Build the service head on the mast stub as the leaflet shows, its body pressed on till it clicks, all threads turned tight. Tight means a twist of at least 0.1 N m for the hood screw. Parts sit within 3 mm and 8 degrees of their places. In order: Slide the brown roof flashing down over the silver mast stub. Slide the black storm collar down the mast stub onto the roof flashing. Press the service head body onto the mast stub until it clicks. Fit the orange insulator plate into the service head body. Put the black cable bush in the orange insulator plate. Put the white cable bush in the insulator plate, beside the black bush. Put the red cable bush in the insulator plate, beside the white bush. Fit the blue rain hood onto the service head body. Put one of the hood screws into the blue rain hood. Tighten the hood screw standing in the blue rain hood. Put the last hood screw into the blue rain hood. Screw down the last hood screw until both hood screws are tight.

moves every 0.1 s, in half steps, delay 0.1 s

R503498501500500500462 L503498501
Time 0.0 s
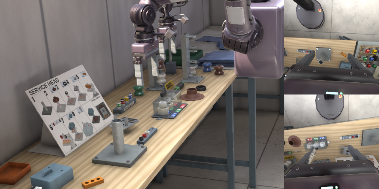C517 R520615745500600500456500410110e595515765 L496608632500600500456500410110e564530599

R510508517498508496500
R519526542497520493500
R529542568493530490500
R535550585490538487500
R540554592487542486500e492536583
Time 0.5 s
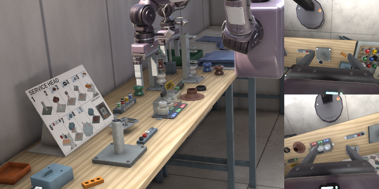C517 R525623758507600494438500422081e594518776 L496608632500600500456500410110e564530599

R540556592486542484500e495552604
R540558592485542487500e503566611
R536558591484544490500e514574606
R536556591484544490500e523578597
R536556591484544490500e529578586
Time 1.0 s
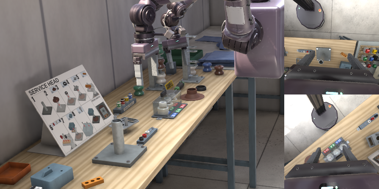C517 R535640784513596474411499454072e598536805 L496608633500600500456500410110e564530599

R536556591483544492500e535578574 L504498500
R536558591482544495500e540576563
R533556590480542496500e542574553
R531554589479542499500e537572542
R529556590480544500500e539578537
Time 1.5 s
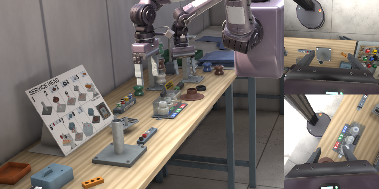C517 R544655809502588453400500494072e610557822 L497608633500600500456500410110e564530599

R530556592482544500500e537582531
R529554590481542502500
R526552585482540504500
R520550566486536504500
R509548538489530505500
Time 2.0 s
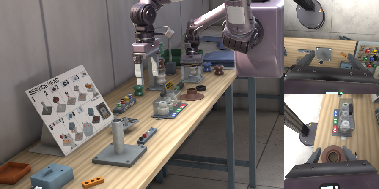C517 R551670831482580442405501530072e617572827 L497608633500600500456500410110e564530599

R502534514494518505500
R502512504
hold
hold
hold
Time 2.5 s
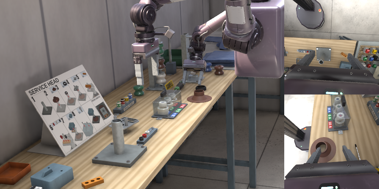C517 R551675835474577441408500540072e620579828 L497608633500600500456500410110e564530599

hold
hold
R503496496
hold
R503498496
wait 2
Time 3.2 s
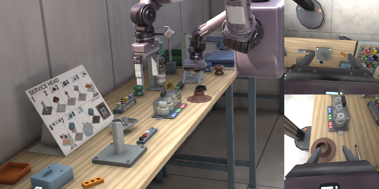C517 R552675835474577441408500540072e620579828 L497608633500600500456500410110e564530599

R518498481
R535496462
R540494457500502500500
R534494464
R519498480
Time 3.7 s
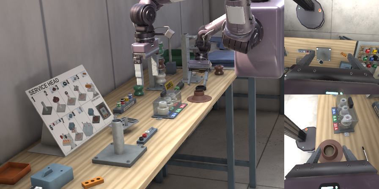C517 R558675827473577442409500541072e630578828 L497608633500600500456500410110e564530599

hold
hold
R499498498
R503500496
R503518496
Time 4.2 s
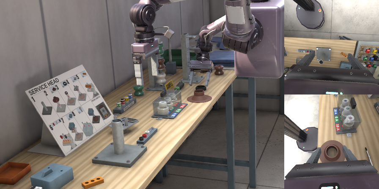C517 R559675826474577441409500541072e633578828 L496608633500600500456500410110e564530599

R503538496
R501540497
R500532500
R500516500500500500500
hold
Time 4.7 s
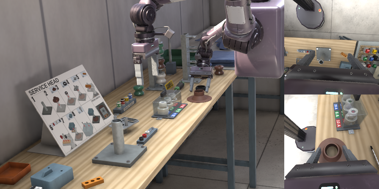C517 R559684826474576441409500541072e629581828 L496608633500600500456500410110e564530599

R503498496
hold
R502498499500500500460
R502498499500500500460
R502500499500500500460
hold
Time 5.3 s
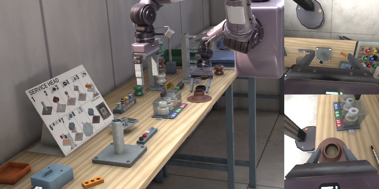C517 R559684826474576441409500541072e629581828 L497608633500600500456500410110e564530599

R502498499500500500460
R502498499500500500460
R502498499500500500490
R501498497500500500490
R501498497500500500490
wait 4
R502478499
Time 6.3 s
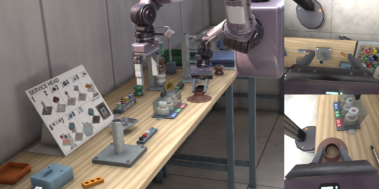C517 R559684826474576441409500541050e629582828 L497608633500600500456500410110e564530599

R502462499
R502470499
R501488497
R501496497
hold
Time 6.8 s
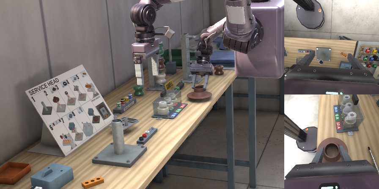C517 R559679826474576441409500541050e631580828 L497608633500600500456500410110e564530599

hold
R502490499e496496500 L503492496e496492502
R502478499e496482500 L503480496e496480502
R502464499e496468500 L503466496e495466503
R501454497e497460499 L502456499e495458503
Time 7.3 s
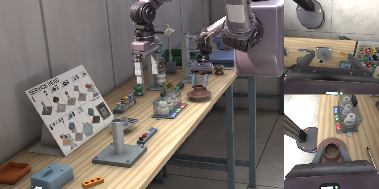C517 R559677826474576441409500541050e631578828 L497606633500600500456500410110e564528599

R501446497e500454500 L502448499e498452505
R504450498e498456501 L501452497e497456504
R504454498e496458500 L501456497e495458503
R502456499e496460500 L502458499e495458503
R501458497e494460501 L504460498e496458502
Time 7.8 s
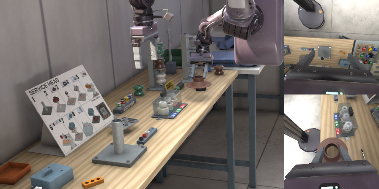C517 R559664826474576441409500541050e632566828 L497593633500600500456500410110e564516600

R501460497e494460501 L503462496e496460502
R501460497e494462501 L503462496e495460503
R502458499e496462500 L502460499e495460503
R502460499e496462500 L502462499e494460501
R502458499e496460500 L503460496e494458501
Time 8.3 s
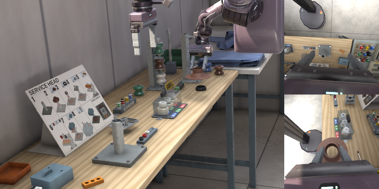C517 R559653826474576441409500541050e632555828 L497582633500600500456500410110e565505600

R504460498e494460501 L503462496e494458501
R501470497e489464501 L501472497e493466499
R501484497 L502488499e493482499
hold
L503498496
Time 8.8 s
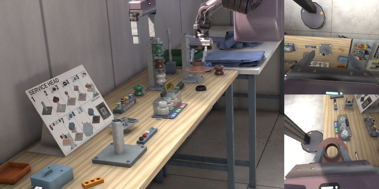C517 R559645826474576441409500541050e631546828 L497574633500600500456500410110e564496599

hold
hold
hold
B503503506
B511509520
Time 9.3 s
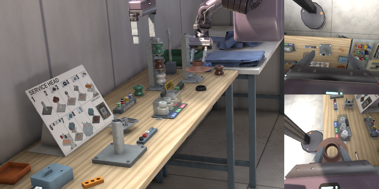C517 R559645826474576441409500541050e630546828 L497574633500600500456500410110e564496599

B520516537
B528522551
B533527560
L492504493 B535530565
B533530564
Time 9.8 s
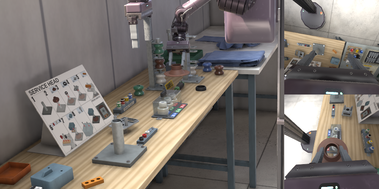C517 R520645809485576437403500524050e584546822 L492574608501600500472500404110e564496584

B529526556
B524520545
B516513530
B506505513
hold
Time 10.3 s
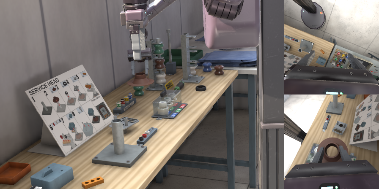C517 R486644784496577436400501507050e554545812 L492575581500600501489501401110e569496574

hold
hold
hold
hold
hold
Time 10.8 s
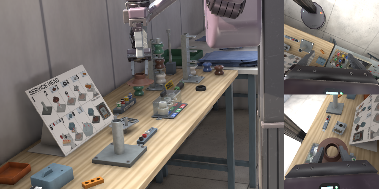C517 R487645786495576435400500507050e553546812 L493574583500600500489500401110e568496574

hold
hold
hold
R498496468500498500500
R488492431
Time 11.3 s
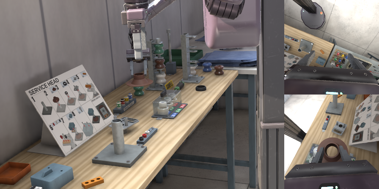C517 R486645785496576436400500507050e553546812 L493574582500600500489500401110e568496574

R480490401500496500500
R480490386500494500500
R481488379
R481488379501496502500 L504500498
R482488380499494503500
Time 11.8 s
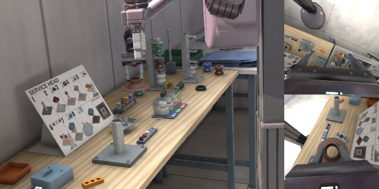C517 R481643759498577436400501503050e548546810 L493574582500600500489500401110e568496574

R480488381498494501500e441502472
R479488380e437502465
R479490380500496500500
R480490381500494500500
R480490381498494501500
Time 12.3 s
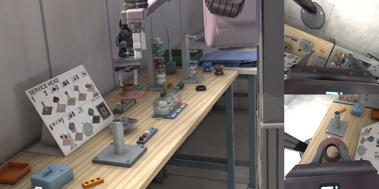C517 R474640722502577436400501498050e529548799 L493574582500600500489500401110e568496573

R480488381499496503500
R481488383501496502500
R481488383500496500500
R481492383500496500500
R480494386498494501500e445508411
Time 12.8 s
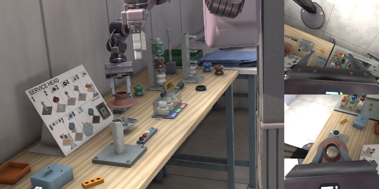C517 R468638688505577436400501493050e512552780 L493574582500600500489500401110e568496573

R482500396
R488516431501496502500
R495528465
R501522488
R503506501498500501500
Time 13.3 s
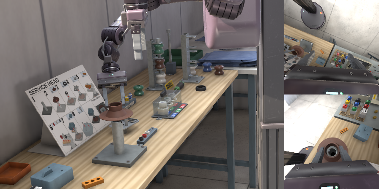C517 R464643667507577437401500489050e505556765 L493574582500600500489500401110e568496574

R503498505
hold
hold
hold
R504506503
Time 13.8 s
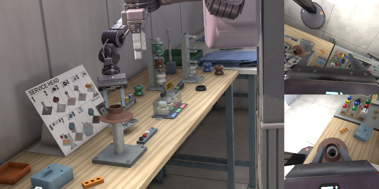C517 R464643668507577436401500489050e505556765 L493574582500600500489500401110e568496574

R504512505
R504516505
R504520503
R503526501
R503536501
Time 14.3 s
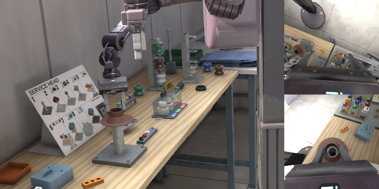C517 R464647668507577436401500489050e505558764 L493574582500600500489500401110e568496574

R504558503
R504580503
R505588502
R504584500
R504570500
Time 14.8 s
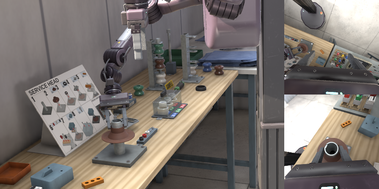C517 R464665668507577436401500489050e505568758 L493574582500600500489500401110e568496574

R505554502
R504534500
R504520500
R504512500
R504506500
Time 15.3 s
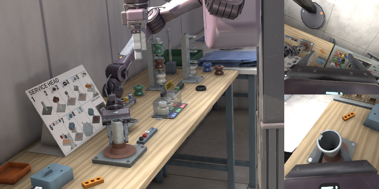C517 R464679668507577436401500489050e507577751 L493574582500600500489500401110e568496574

hold
R505502502
hold
hold
R503498501500500500500
hold
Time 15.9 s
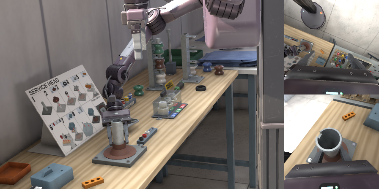C517 R464679668507576435401500489050e507577751 L493574582500600500489500401110e568496574

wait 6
R503498501500500500526
hold
hold
hold
hold
hold
R502498504
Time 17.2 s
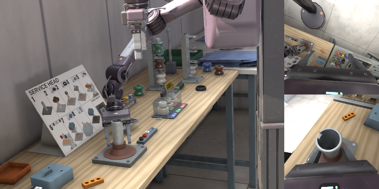C517 R464679668507576435401500489076e507578751 L493574582500600500489500401110e568496574

R502480514503500501500
R501454530
R499420531500502500500
R503392521500504500500
R510392526503522501500
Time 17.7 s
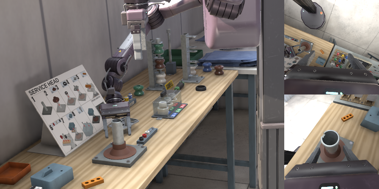C517 R463666673506577436400500491076e506566763 L493574582500600500489500401110e568496574

R522410552506548499500
R535444581510568498500
R546480604510578498500
R554504616509582496500
R555510618508582494500
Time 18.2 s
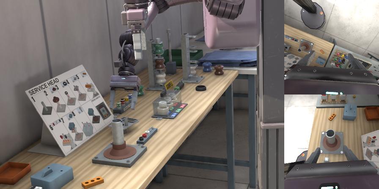C517 R472651693474581448411500545076e523561792 L493574582500600500489500401110e568496574

R555512618507582492500e569502558
R558514619507584490500
R558514619507582490500
R563516621506582489500
R564514623503582488500
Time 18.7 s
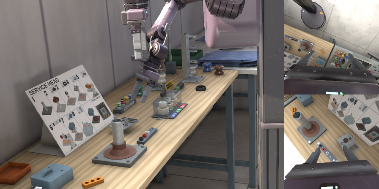C517 R485653722453586481462500593076e539562804 L493574582500600500489500401110e568496574

R566514624501584488500
R567514621499584489500e542494518
R568514618499582487500e536490516
R567514621497582488500e544486515
R571514619495584489500
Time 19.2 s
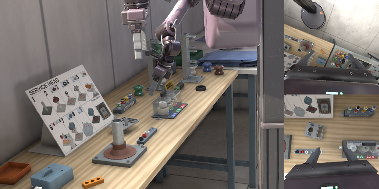C517 R503656755462591515539501592076e554560811 L493574582500600500489500401110e568496574

R572514617493584490500
R572514617491584491500
R572514612490584493500
R571512610491582495500
R569512607489582496500
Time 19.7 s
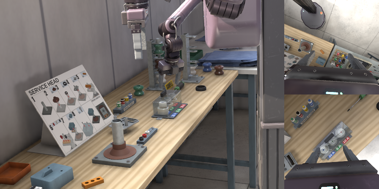C517 R524660790491595529596501528076e577552815 L493574582500600500489500401110e568496574

R568514607488582499500
R567516606489582501500
R564516605490582502500
R563516603491582504500e536490497
R564516605492582506500
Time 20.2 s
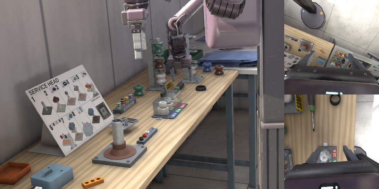C517 R542664820510598517587500451076e591546814 L493574582500600500489500401110e568496574

R562514604493582508500
R563514603493582510500
R560516605496582511500
R560516605498582510500
R555522598499582512500
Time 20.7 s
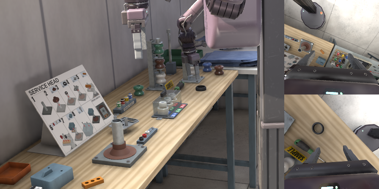C517 R558669849509600502526500403076e591546814 L493574582500600500489500401110e567496574

R548532590501582513500
R534544564502572510500
R515554528503556507500
R502542504502534504500
R500518496501514502500
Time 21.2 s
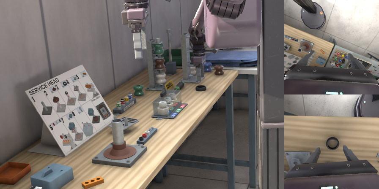C517 R567681866501600499463499407076e579554815 L493574583500600500489500401110e567496574

R502502495
hold
hold
hold
hold
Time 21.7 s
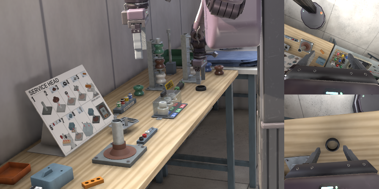C517 R567682866500600499459499409076e579554815 L493574582500600500489500401110e568496574

hold
hold
R501498497
hold
hold
R501518497
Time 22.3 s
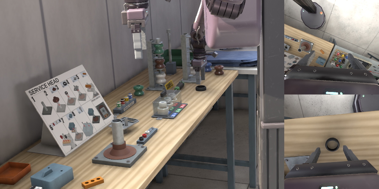C517 R567682866500600500460500409076e579554815 L493574582500600500489500401110e567496574

R500536496
R499536494e480534496
R500526496e493526494
R505514496
hold
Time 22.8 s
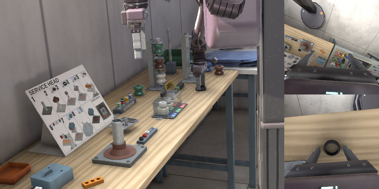C517 R567690865500600499460499409076e575561814 L493574583500600500489500401110e567496574

R501498497
hold
R499498498500500500460
R500498500500500500460
R502498499502500499460
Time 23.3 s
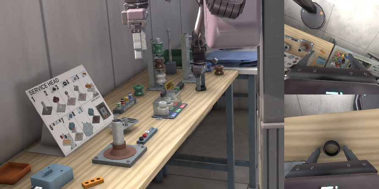C517 R567690865500600499460499409076e575561814 L493574582500600500489500401110e567496574

hold
hold
R501498497500500500460
R501498497500500500460
R501498497501500502490
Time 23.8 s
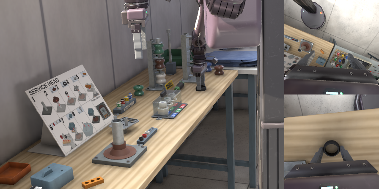C517 R567690865501600500460500409056e575561814 L493574582500600500489500401110e567496574

R501498497501500502490
R502498499500500500490
hold
hold
R503498496
hold
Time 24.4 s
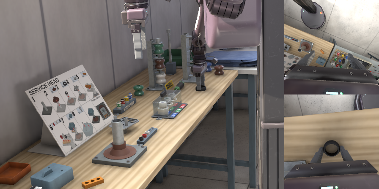C517 R567690865500600500460500409056e575561814 L493574583500600500489500401110e567496574

hold
hold
R502474499
R502446499
R502426499
R501420497
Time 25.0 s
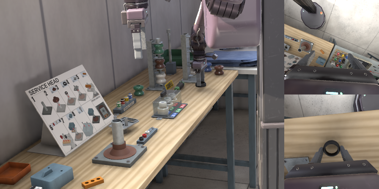C517 R567681865500600501459501409056e581553815 L493574583500600500489500401110e568496574

R503426496
R501440497
R500466500
hold
hold
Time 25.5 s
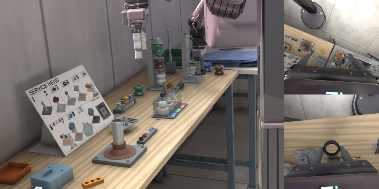C517 R567668865500600500460500409056e589545814 L493574582500600500489500401110e567496574

hold
R503498496
hold
B500502500
B501508500
